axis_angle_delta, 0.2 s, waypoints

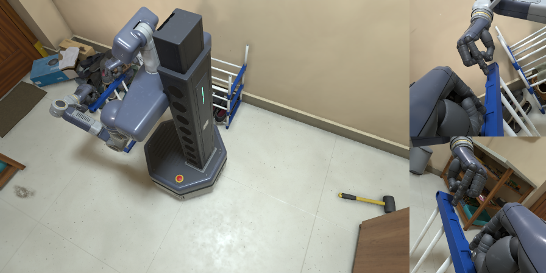R 460 -65 588, 15 42 -89, 48 76 44, 0, tips 21 44 81, 17 48 125, 6 43 75, -10 40 66, -23 38 60. L 461 59 587, 0 -45 -90, -20 88 -44, 0, tips 21 -44 80, 17 -48 124, 6 -44 74, -10 -40 66, -23 -39 60. Base. Camera -480 473 1586, 27 -40 -88, -88 -47 -5

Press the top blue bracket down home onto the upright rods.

right position: 0.1 -3.2 -0.3; thumb: 0.1 0.0 0.0; index: 0.0 0.0 -0.1; middle: 0.0 0.0 0.0; ring: 0.0 0.0 0.0; little: 0.0 0.0 0.0
left position: -0.1 3.1 -0.2; rotation: 0.91 0.29 0.31 0.1; thumb: 0.0 0.0 -0.1; index: 0.0 0.1 0.0; middle: 0.0 0.0 0.1; ring: 0.0 0.0 0.0; little: 0.1 0.1 0.1
base: 0.0 0.0 0.0
